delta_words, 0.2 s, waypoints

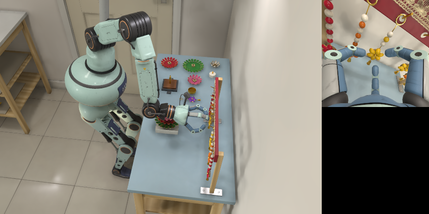R 197 984 835, 97 18 -13, -14 1 -99, 48, tips 0 -32 133, 28 16 133, -27 16 133. Base. Camera 1145, 0 73 68, 100 1 0

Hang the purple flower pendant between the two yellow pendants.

R up 1 open 1t500500500i499500499m500500500 B500501500
